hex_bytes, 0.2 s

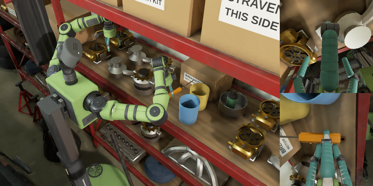R 126 1007 1078, 29 96 3, -42 16 -89, 32. L -240 962 1526, 0 100 0, 71 0 -70, 102. Camera 1120, -3 68 73, 100 5 0

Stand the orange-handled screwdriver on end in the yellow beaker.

83678374F83285B8F6DB3800800800800800800000
